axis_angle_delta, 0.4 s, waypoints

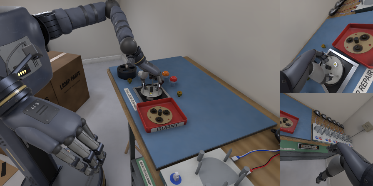R 430 -262 208, 0 0 -100, 100 0 0, 96, tips 15 -12 123, 21 106 124, 4 106 125, -13 107 122, -28 104 102. L 538 218 57, 0 0 -100, -99 -12 0, 42, tips 15 -18 124, 24 -76 125, 6 -75 125, -10 -41 63, -21 -39 59. Base. Camera 595 -430 497, -14 79 -59, 98 18 1

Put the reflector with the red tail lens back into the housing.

right position: 0.0 0.1 0.0
left position: 2.7 2.5 5.0; rotation: -0.38 -0.04 0.92 0.5; gripper: 4.5; thumb: 0.0 0.1 0.0; index: 0.0 -0.1 0.0; middle: 0.0 -0.1 0.0; ring: 0.0 0.0 0.3; little: 0.0 0.0 0.1
base: 0.0 0.0 0.0
